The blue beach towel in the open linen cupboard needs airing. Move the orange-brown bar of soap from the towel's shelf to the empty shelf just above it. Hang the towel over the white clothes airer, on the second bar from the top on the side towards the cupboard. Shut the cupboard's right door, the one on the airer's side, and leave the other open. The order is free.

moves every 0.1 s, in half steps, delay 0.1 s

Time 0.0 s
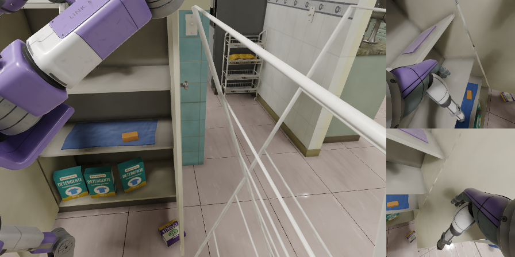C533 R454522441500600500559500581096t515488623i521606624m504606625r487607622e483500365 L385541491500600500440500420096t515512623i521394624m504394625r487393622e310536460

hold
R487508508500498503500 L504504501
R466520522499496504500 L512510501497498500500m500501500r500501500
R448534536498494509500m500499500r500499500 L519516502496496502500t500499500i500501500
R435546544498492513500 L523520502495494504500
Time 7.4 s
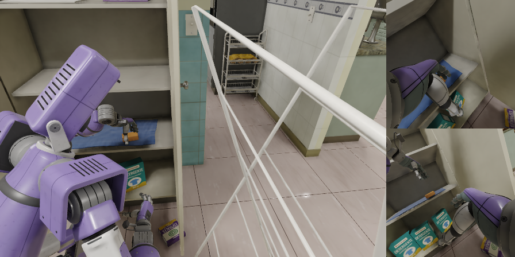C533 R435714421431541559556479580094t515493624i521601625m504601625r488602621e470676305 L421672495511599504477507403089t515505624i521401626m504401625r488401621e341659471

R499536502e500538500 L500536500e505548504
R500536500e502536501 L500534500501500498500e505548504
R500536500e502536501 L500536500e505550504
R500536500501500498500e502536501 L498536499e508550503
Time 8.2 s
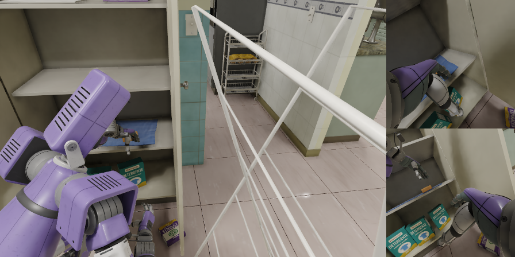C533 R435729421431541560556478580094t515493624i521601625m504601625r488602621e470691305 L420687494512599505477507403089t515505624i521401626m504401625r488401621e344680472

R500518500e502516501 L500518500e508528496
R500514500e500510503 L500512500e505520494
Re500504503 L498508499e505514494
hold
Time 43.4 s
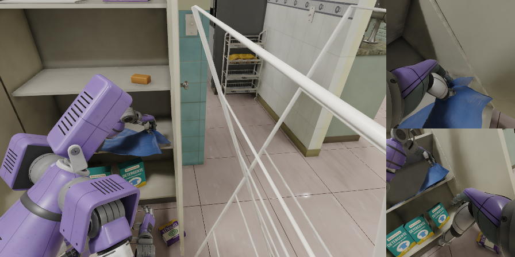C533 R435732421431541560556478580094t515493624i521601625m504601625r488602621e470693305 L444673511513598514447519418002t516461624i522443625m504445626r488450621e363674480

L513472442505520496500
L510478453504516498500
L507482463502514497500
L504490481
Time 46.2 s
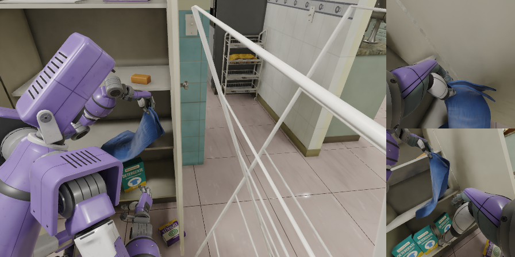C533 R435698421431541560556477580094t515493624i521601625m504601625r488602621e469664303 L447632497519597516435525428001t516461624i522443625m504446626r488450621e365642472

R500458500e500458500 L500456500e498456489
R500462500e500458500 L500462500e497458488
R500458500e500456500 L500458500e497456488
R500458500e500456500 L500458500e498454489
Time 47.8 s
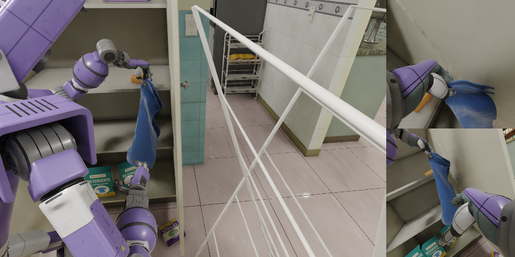C533 R435661421431541560556477580094t515493624i521601625m504601625r488602621e468626303 L447596497519597516435525428001t516461624i522443625m504446626r488450621e365602464

R500460500e500462500 L500460500e501458496
R500460500e500462500 L500460500e501460496
R500460500e500464500 L500460500e504460495
R500462500e500464500 L500460500e504462495
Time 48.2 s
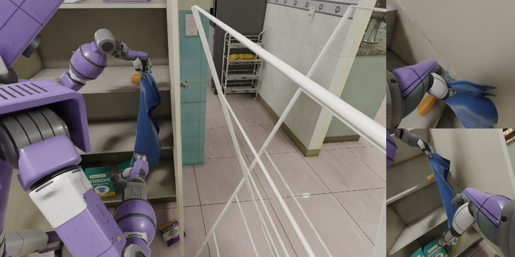C533 R435652421431541560556477580094t515493624i521601625m504601625r488602621e468617303 L447587497519597517435525428001t516461624i522443625m504446626r488450621e365593462

R500462500e500462500 L500460500e502462494
R498460499e498460499 L500460500e502460494
R498458499e498460499 L500458500e502458494
R500456500e500460500 L500456500e502456494
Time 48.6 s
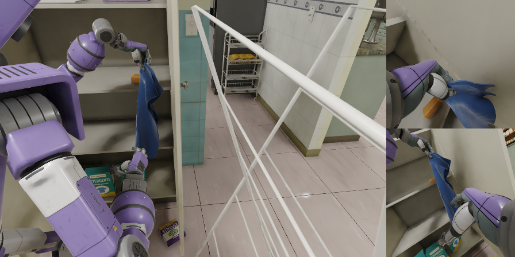C533 R435643421431541560556477580094t515493624i521601625m504601625r488602621e468609303 L447578497519597516435525428001t516461624i522443625m504446626r488450621e366584461

R500460500e502460501 L500460500e502458494
R500466500e500462503 L500466500e502464491
R500472500e502460504 L500472500e498466489
R500480500499500502500e502468504 L500480500e497474490
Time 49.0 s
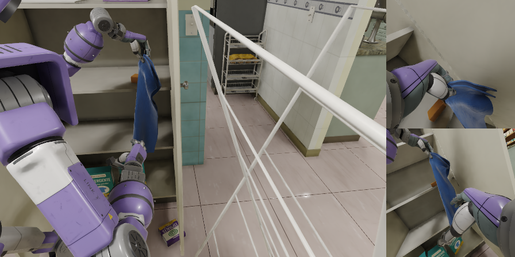C533 R435635421431541560556477580094t515493624i521601625m504601625r488602621e468600303 L447569497519597517435525428001t516461624i522443625m504446626r488450621e365576459

R500486500e500480503 L500486500e500484493
R498492499e498490499 L500494500499500502500e504494495
Re498496499 L500496500
hold
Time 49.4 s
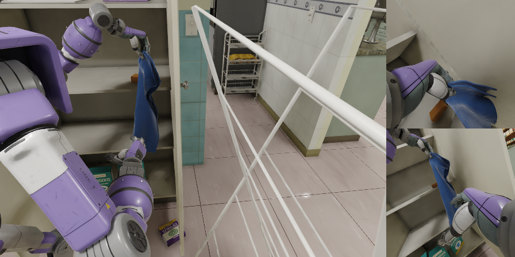C533 R435633421431541560556478580094t515493624i521601625m504601625r488602621e468597304 L447567497519597516435524428001t516461624i522443625m504446626r488450621e366574458

L500498500
hold
hold
hold
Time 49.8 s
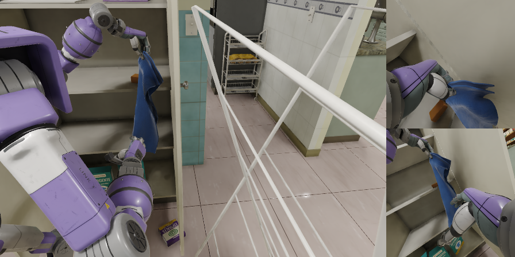C533 R435633421431541560556478580094t515493624i521601625m504601625r488602621e468597304 L447568497519597516435524428001t516461624i522443625m504446626r488450621e366574458

R510494493502506501500 L505504474501508498500
R522486484504514505500 L509510447501516498500
R528480476504518508500 L513514425502522497500
R533478472506522509500 L517516410504526495500
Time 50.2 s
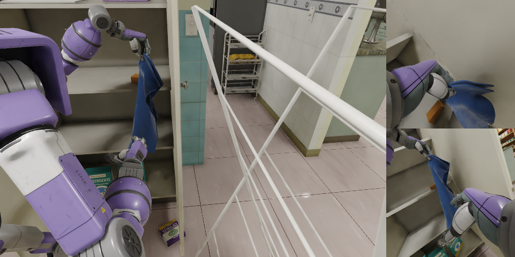C533 R438631419434538565562479576094t515493624i521601625m504601625r488602621e464597298 L448569490521597515430526434001t517461624i522443625m504446626r488450621e364578456

R540476470507526510500 L516518402504528495500
R541474468507526510500 L516518402502528497500
R542474467507526510500 L517518400502528494500
R542476467507526510500 L516518402502528494500
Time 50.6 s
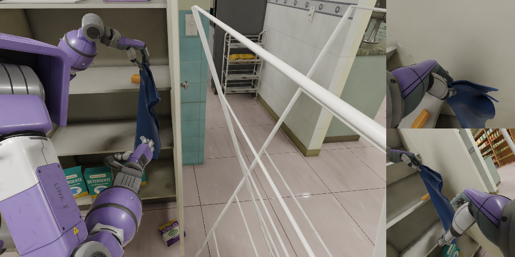C533 R447625412445530578576481562094t515493624i521601625m504601625r488602621e452596288 L452573468527595513418530451001t517460624i522443625m504446626r488450621e363586451

R543476465507526510500 L513516402502528494500
R545476463509526512500 L513516402502526494500
R545476463509526512500 L513516402502526494500
R545476459510526510500 L514516401502526494500
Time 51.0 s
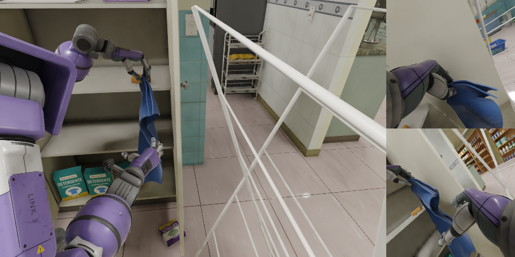C533 R458619404459521589588485544094t515493624i521601625m504601625r488602621e442594280 L455577446534593509412535469001t517460624i522443625m504446626r488450621e363592445

R545476456512524511500 L514514404502526494500
R549478454512526511500 L516514402502526491500
R547478453513526510500 L516514405502524491500
R547478450513524510500e464486481 L518516402502522491500
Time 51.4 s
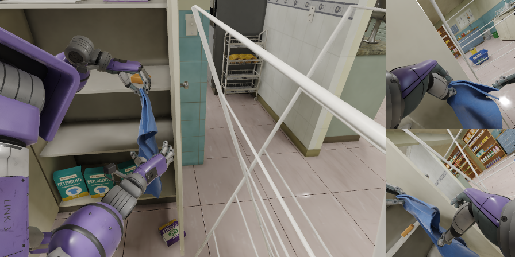C533 R469614395476511596596489525094t515493624i521601625m504601625r488602621e435591275 L459581424541591503410541487001t517460624i522443625m504446626r488450621e366598439

R548480449514524511500e468486483 L524514401503522490500r500501500e516510482
R545482449513524510500e471486486 L531514408503522490500e518500493
R545482449513524510500 L547518417501520488500e528504483
R543480449513524510500 L561520431501516488500
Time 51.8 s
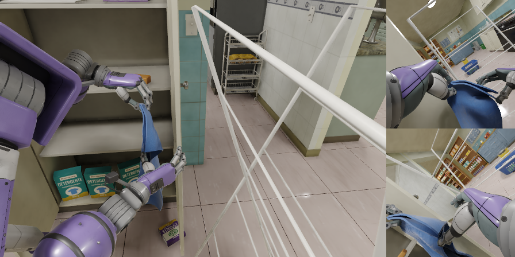C533 R480609383493500600600495507094t515493624i521601625m504601625r488602621e428587271 L465584403548588498412548503000t518460624i522443625m504446626r488451621e371600435

R537484457512520507500 L573518459502510491500
R530488470509516504500 L578518486500506493500
R519492504505510504500 L568514506
R510494537t500502500i500499500r500497500 L552510514500500497500
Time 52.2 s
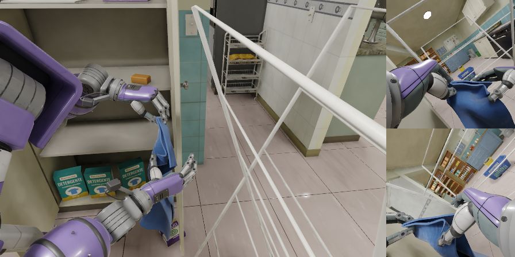C533 R488606375507493599600500493094t515493624i521601625m504601625r488602621e423588272 L481588395553585495416553509000t518460624i522443625m504446626r488451621e379599430

R503494557t500501500i500498500m500498500r500498500 L527504510
R503494562t500504500i500496500m500497500r500497500 L509502504
R504494558t500502500m500499500r500496500 L500500503
R503496552t500509501i500496501m500498500r500494500
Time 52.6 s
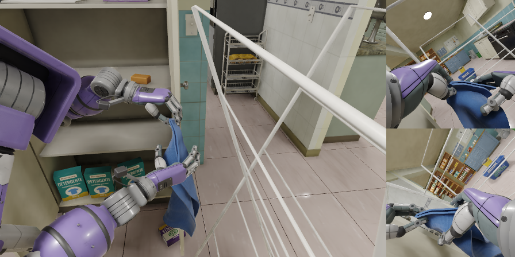C533 R489604388508492599600500492088t515496624i521598625m504599625r488599621e416601286 L486589396553584495416554509000t518460624i522443625m504446626r488451621e381598429

R503498542t500503500i500497500m500498500r500498500
R502498534t500504500i500495500m500495500r500496500
R500498517m500495500
Ri500499500m500499500r500497500
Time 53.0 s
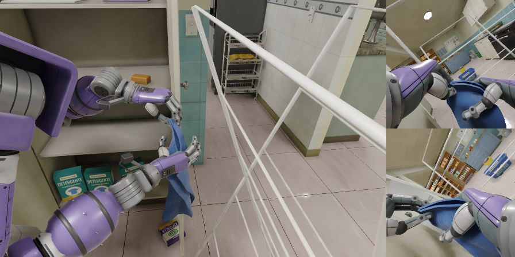C533 R490604396508492599600500492078t515501624i521593625m504596625r488594621e411607297 L486589397553584495416554509000t518460624i522443625m504446626r488451621e381598429

Rt500513500i500493500m500497500r500495500
Rt500501500i500499500r500499500
Rt500498500i500501500r500501500
Rt500500499i500498500m500498500r500497500
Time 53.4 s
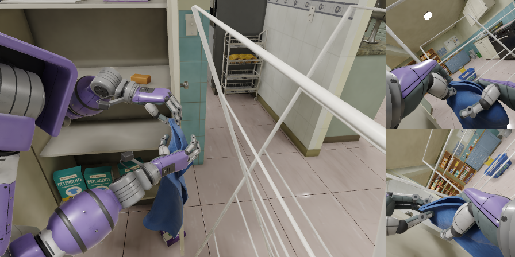C533 R490603396508492599600500492069t515507625i521589625m504592625r488591621e411607297 L486589397553584495416554509000t518460624i522443625m504446626r488451621e381598429

Rt500504500i500495500m500495500r500495500
Rm500495500r500495500
Rt500505500i500495500m500495500r500495500
Rt500504500i500495500m500495500r500495500
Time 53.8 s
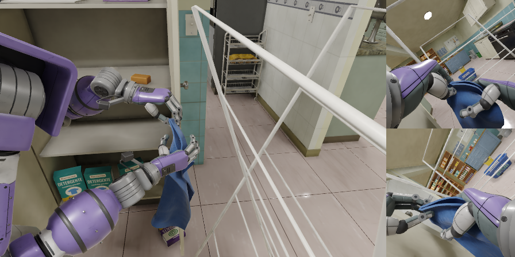C533 R490603396508492599600500492063t515509624i521585625m504587625r488586621e411607297 L486589397553584495416554509000t518460624i522443625m504446626r488451621e381598429

Rt500504500i500495500m500495500r500495500
Rt500504500i500495500m500495500r500495500
Rt500504500i500495500m500495500r500495500
Rt500504500i500495500m500495500r500495500
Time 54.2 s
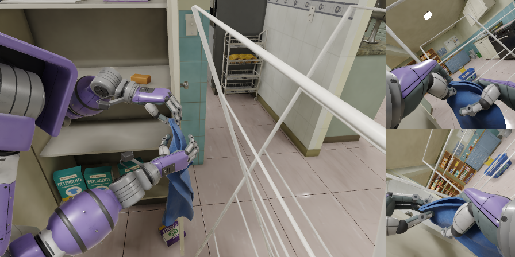C533 R490603396508492599600500492051t515514624i521579625m504581625r488580621e411607297 L486589397553584495416554509000t518460624i522443625m504446626r488451621e381598429

Rt500504500i500495500m500495500r500495500
Rt500504500i500495500m500495500r500495500
Rt500504500i500495500m500495500r500495500
Rt500504500i500495500m500495500r500495500
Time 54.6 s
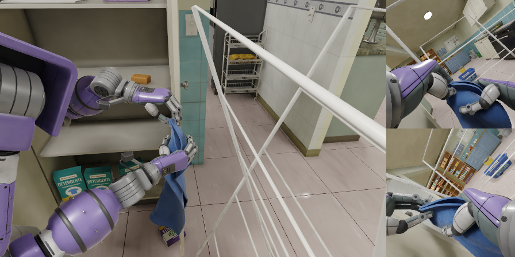C533 R490603396508492599600500492040t515518624i521572625m504575625r488574621e411607297 L486589397553584495416554509000t518460624i522443625m504446626r488451621e381598429

Rt500504500i500495500m500495500r500495500
Rt500504500i500495500m500495500r500495500
Rt500504500i500495500m500495500r500495500
Rt500505500i500495500m500495500r500495500
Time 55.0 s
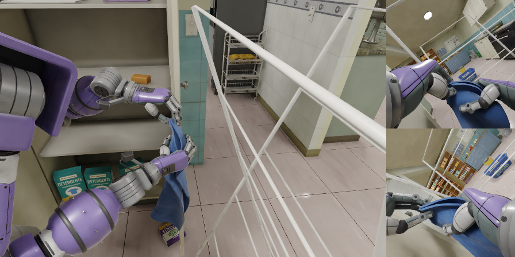C533 R490603396508492599600500492029t515523624i521566626m504569625r488567621e411607297 L486589397553584495416554509000t518460624i522443625m504446626r488451621e381598429

Rt500505500i500494500m500495500r500495500
Rt500505500i500494500m500495500r500495500
Rt500505500i500494500m500495500r500495500
Rt500505500i500494500m500495500r500495500
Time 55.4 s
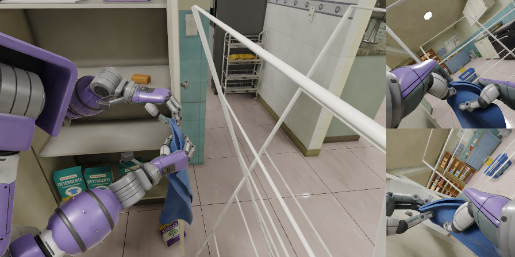C533 R490603396508492599600500492017t516529625i521559626m504562625r488561622e411607297 L486589397553584495416554509000t518460624i522443625m504446626r488451621e381598429

Rt499505500i500494500m500495500r500495500
Rt499505500i500494500m500495500r500495500
Rt500506500i500493499m500495500r500495500
Rt500507499i500493498m500494499r500495500
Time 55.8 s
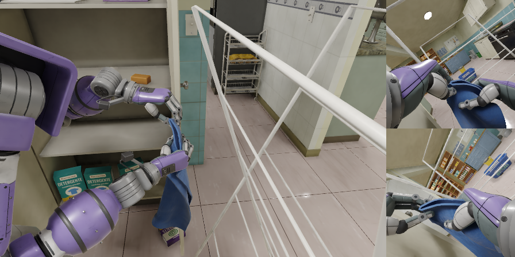C533 R490603396508492599600500492008t515532625i521554627m504557626r488555622e411607297 L486589397553584495416554509000t518460624i522443625m504446626r488451621e381598429

Rt500505499m500494499r500495500
Rt500504499i500496499m500493499r500495500
Ri500497499r500496500
Rt500506499
